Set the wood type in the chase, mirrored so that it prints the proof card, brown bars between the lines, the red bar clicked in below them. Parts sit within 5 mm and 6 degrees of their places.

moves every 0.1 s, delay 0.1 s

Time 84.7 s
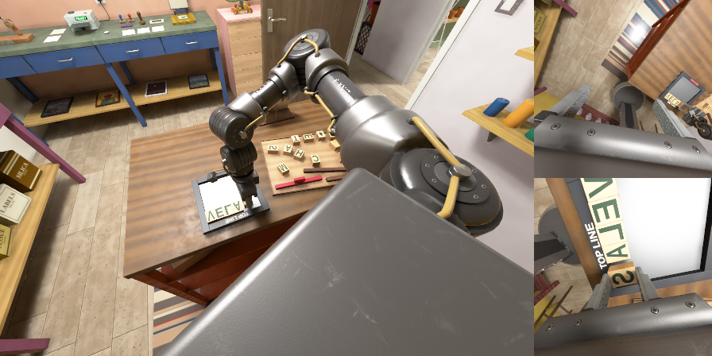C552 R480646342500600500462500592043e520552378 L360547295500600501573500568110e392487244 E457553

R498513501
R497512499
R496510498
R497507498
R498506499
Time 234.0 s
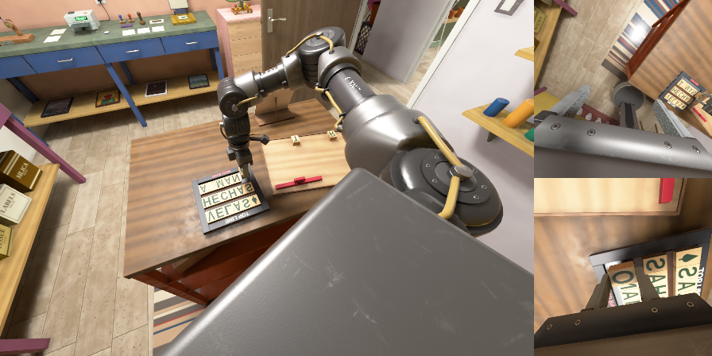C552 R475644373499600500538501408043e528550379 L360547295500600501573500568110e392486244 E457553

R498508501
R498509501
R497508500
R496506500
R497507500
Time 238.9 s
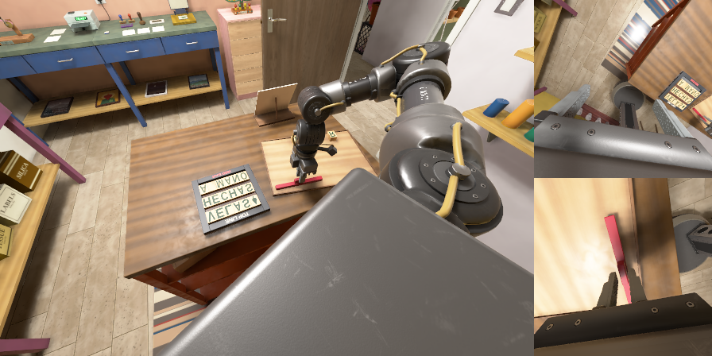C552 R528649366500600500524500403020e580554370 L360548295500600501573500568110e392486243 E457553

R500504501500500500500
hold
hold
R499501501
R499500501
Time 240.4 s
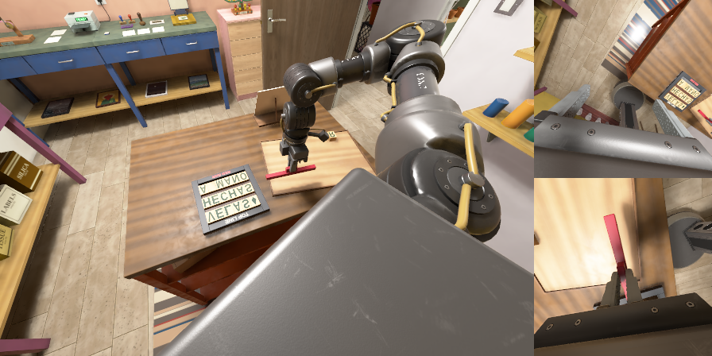C552 R514633367500600500527500404012e567544375 L360547295500600501573500568110e392486244 E457553

R446501506500497500500e455492511
R446501505500497500500e454494508
R446501505500497501500e455494504
R446502505500497501500
R446505505500497500500
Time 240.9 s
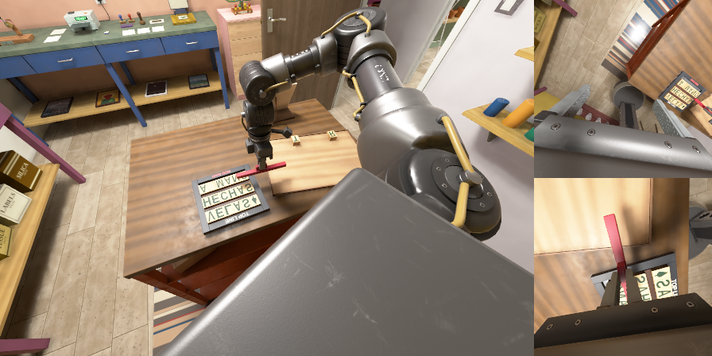C552 R486633369500600500532500405012e539542379 L360547295500600501573500568110e393486244 E457553

R447508505500497500500
R447512505500496500500
R449515505
R456516504501498501500
R463515504501498501500
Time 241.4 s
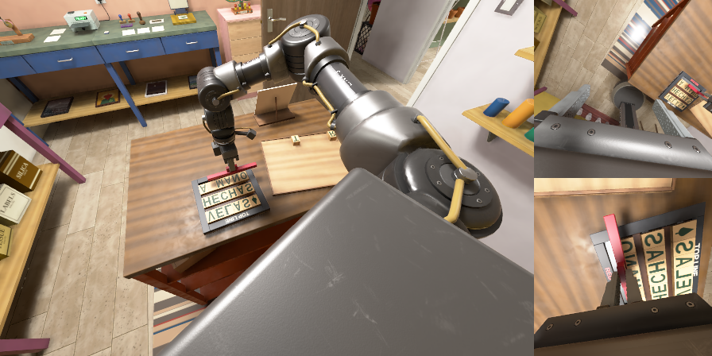C552 R461638371500600500537499407012e514546376 L360547295500600501573500568110e393486244 E457553

R476510503
R487506503500499500500
hold
R498503502
hold
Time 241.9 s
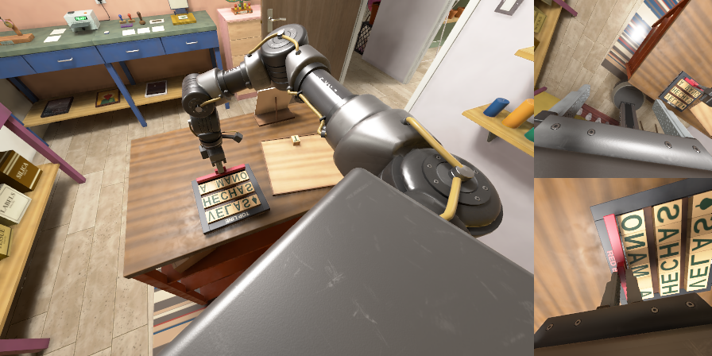C552 R454641372500600500538500408012e507548374 L360547295500600501573500568110e393486244 E457553

hold
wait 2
R498503501
R498505501e506495502
R498508501e507496503
R498508501499500501500e510499504
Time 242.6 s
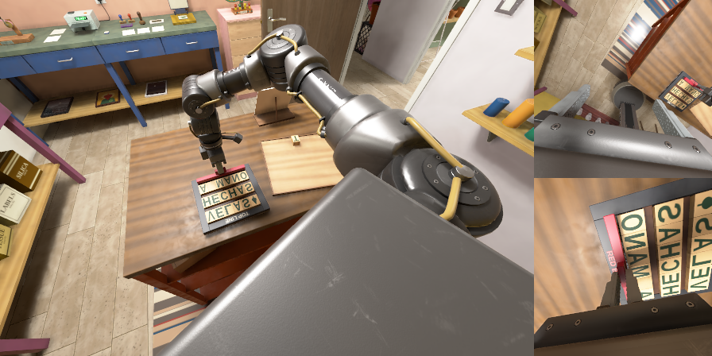C552 R454642372500600500538500408012e506548374 L360547295500600501573500568110e393486244 E457553

R499507500499500502500e513498505
R499506500499500503500
R500507500499500503500
R500508501498500502500
R501506502
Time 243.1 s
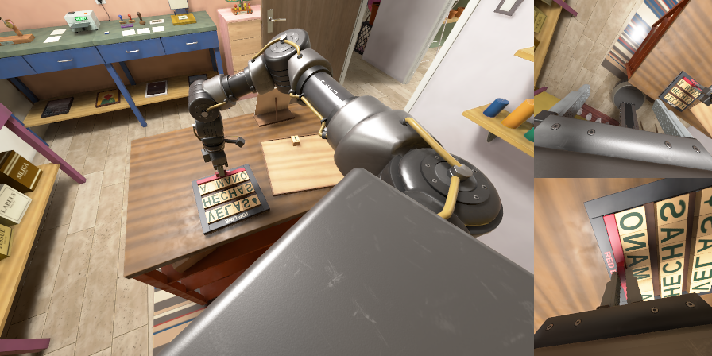C552 R454645372495600498538500408012e509551375 L360547295500600501573500568110e392486244 E457553

R501505503500500500500
R500505502501500498500
R499506502501500497500
R498507501501500497500
R497507501501500497500
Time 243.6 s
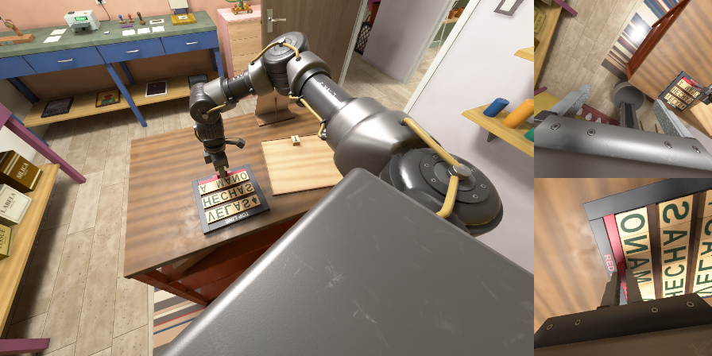C552 R454648372498600499538500408012e508552375 L360547295500600501573500568110e392486244 E457553

R498506502501500498500
R498505502
hold
hold
hold
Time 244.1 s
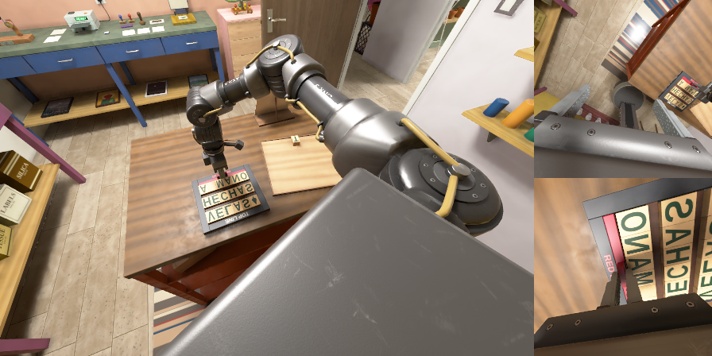C552 R454649372499600500538500408012e506553374 L360547295500600501573500568110e392486244 E457553

hold
hold
R499504501
R500505501
R500506501
R500508501
hold
R500508501
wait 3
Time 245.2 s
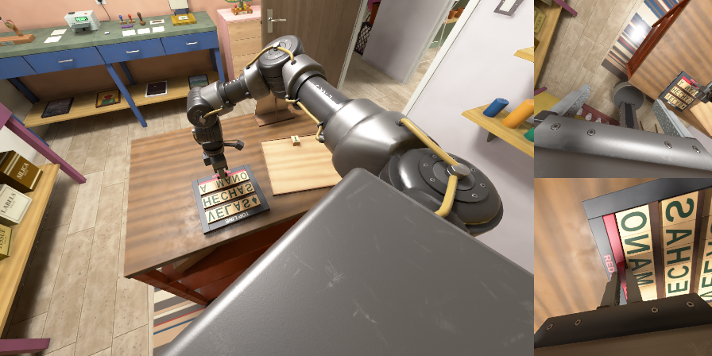C552 R454649372499600500538501408012e506553374 L360547295500600501573500568110e392486244 E457553

R500506501
R500504501
R500502501
R500501501
R500500501
hold
hold
R499501501500500500500
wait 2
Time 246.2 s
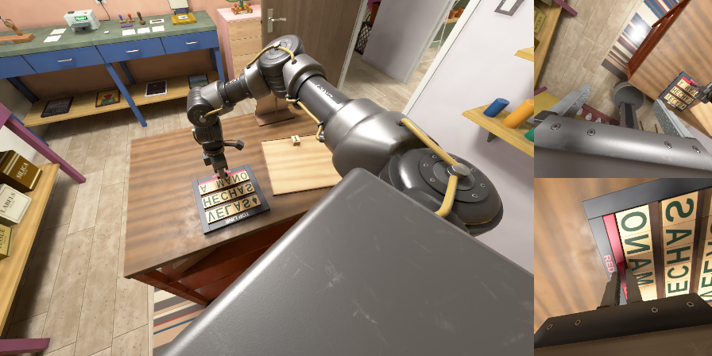C552 R454649372499600500538500408012e506553374 L360547295500600501573500568110e392486243 E457553

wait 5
R499501501500500500519
hold
R500501501500500499500
hold
hold
hold
hold
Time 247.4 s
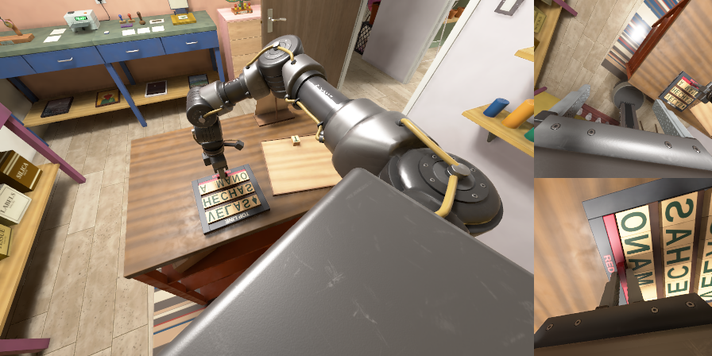C552 R454649372500600500538500408028e506553374 L360547295500600501573500568110e392486243 E457553

R499502502
hold
hold
hold
hold
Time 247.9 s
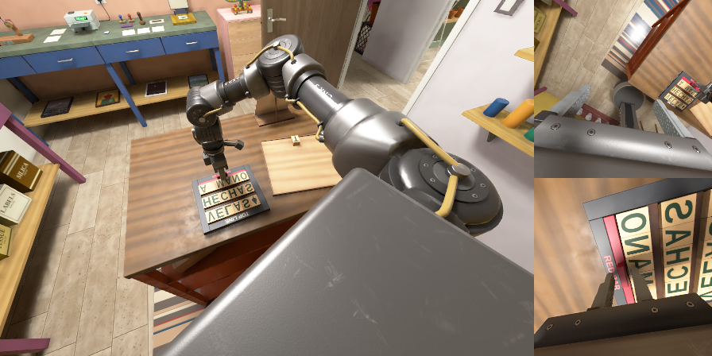C552 R454649372500600500538500408031e506553374 L360547295500600501573500568110e392486244 E457553

R499501501
R498498501
R498492501
R499480500
R501471496500500500540
R503469489
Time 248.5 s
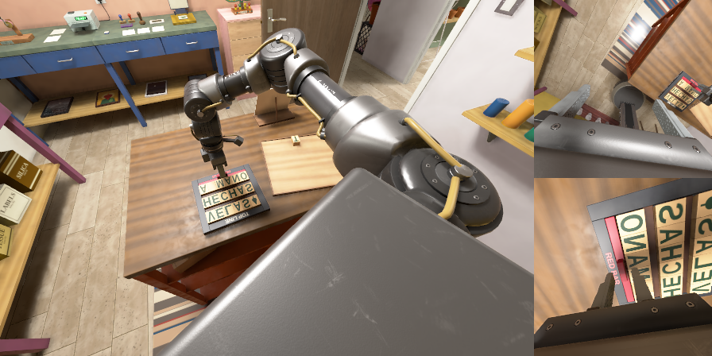C552 R454640371500600501538501408036e507548374 L360547295500600501573500568110e392486243 E457553

R504474483e513471502
R504484484e508475500
R502494489e506483500
R500500495e506491501
Re506494501
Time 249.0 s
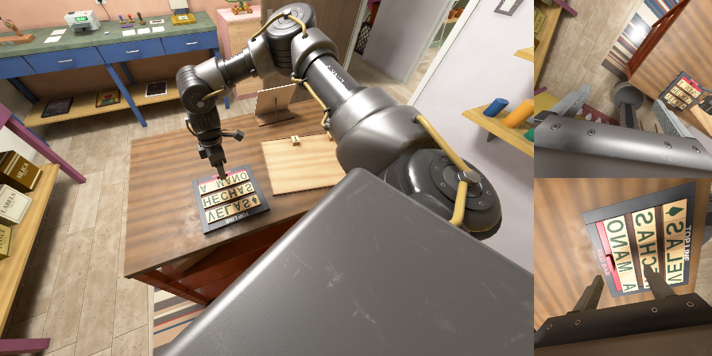C552 R456632364500600501538501408071e509540374 L360548295500600501573500568110e392486244 E457553

hold
hold
L498500502
hold
R498502501
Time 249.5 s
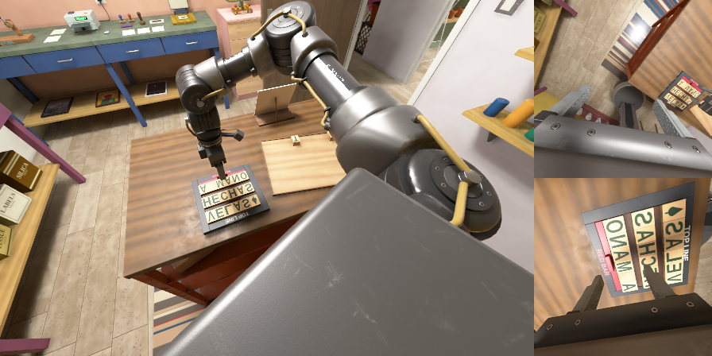C552 R456632364500600500538500408071e509539374 L360547295500600501573500568110e392486244 E457553

hold
hold
R498501501499500500540
R498497502
R497491505
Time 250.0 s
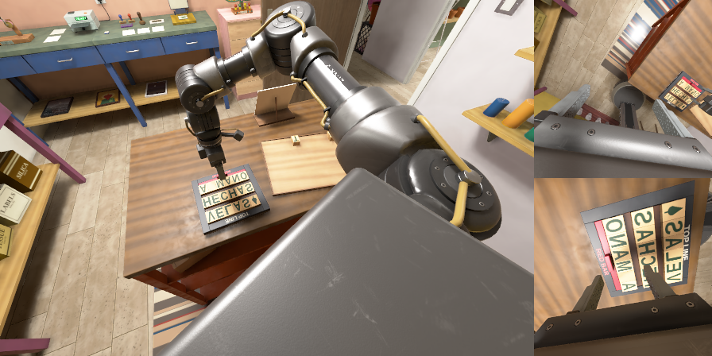C552 R456631364500600500538500408077e509539374 L360547295500600501573500568110e392486243 E457553

R495478509
R493466512e508470497
R492459514e506459493
R493461513e506461492
R494472510e507472494
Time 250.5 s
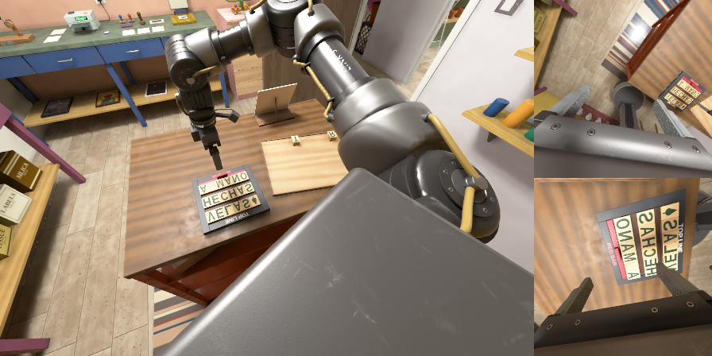C552 R453614369500600500538500408110e509526371 L360548295500600501573500568110e392486243 E457553

R496485506
R498495504
hold
hold
hold
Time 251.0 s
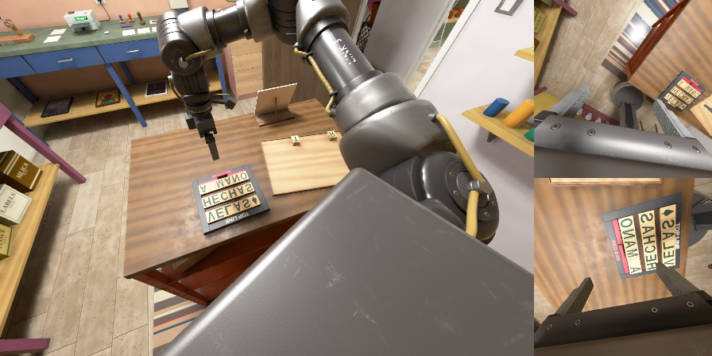C552 R453610371500600500538500408110e509523370 L360547295500600501573500568110e392486243 E457553

hold
hold
hold
hold
hold
hold
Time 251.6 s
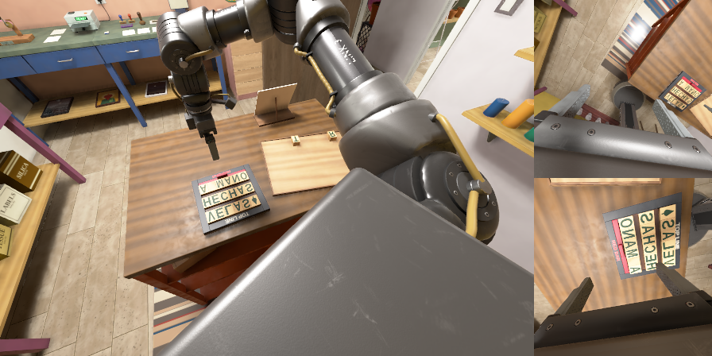C552 R453610371500600500538500408110e509523370 L360547295500600501573500568110e392486243 E457553

hold
hold
hold
hold
hold
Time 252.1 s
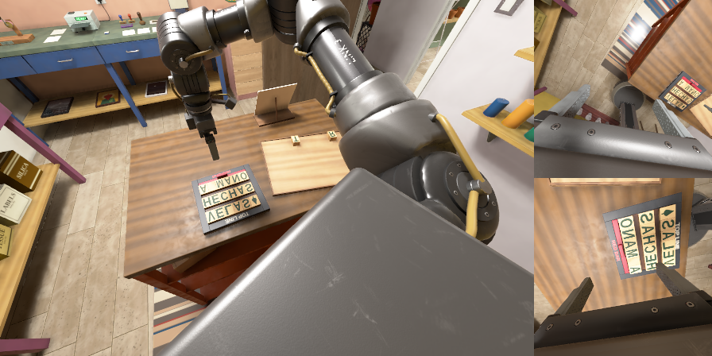C552 R453610371500600500538500408110e509523370 L360547295500600501573500568110e392486243 E457553

done
